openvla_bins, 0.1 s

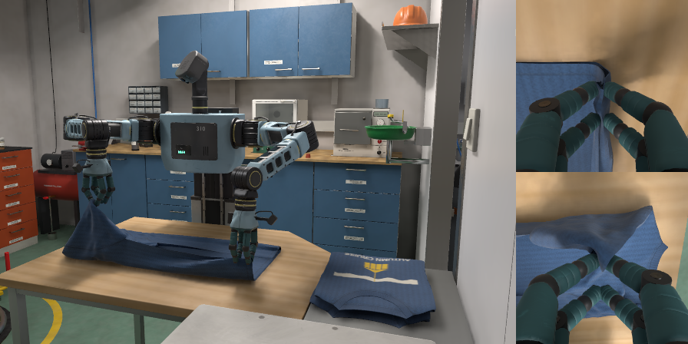R -504 88 1360, 0 99 15, -92 -6 39, 0, tips 18 -9 132, 19 6 132, -19 4 132, -19 -7 132. L -41 238 1193, -4 100 2, -31 1 -95, 1, tips 18 8 132, 19 -9 133, -19 -9 132, -19 8 132. Base. Camera 493, 0 -99 -16

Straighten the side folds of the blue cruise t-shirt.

132 130 138 133 132 127 0 128 128 128 128 128 128 128 128 128 128 128 128 128 129 132 126 128 129 0 128 128 128 128 128 128 128 128 128 128 128 128 128 128 128
